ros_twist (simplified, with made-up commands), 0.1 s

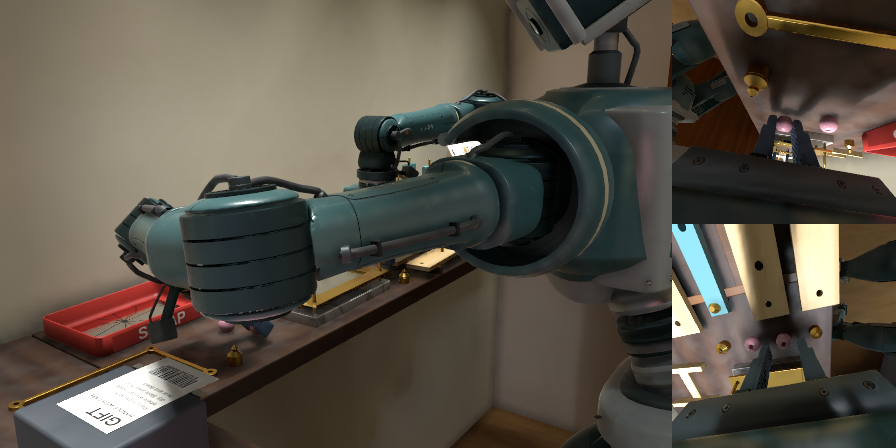R 386 -30 891, 0 0 -100, -100 -10 0, 36. L 371 281 875, -6 -68 -73, 100 -9 0, 21. Base. Camera -194 821 1191, 60 -76 -23, -79 -62 -2

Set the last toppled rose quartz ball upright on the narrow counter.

right_twist: {linear: {x: 0.000, y: 0.000, z: 0.000}, angular: {x: 0.00, y: 0.00, z: 0.00}}
right_gripper: {position: 0.036}
left_twist: {linear: {x: 0.004, y: -0.005, z: -0.003}, angular: {x: 0.00, y: 0.00, z: 0.00}}
left_gripper: {position: 0.019}
cmd_vel: {linear: {x: 0.000, y: 0.000}, angular: {z: 0.00}}
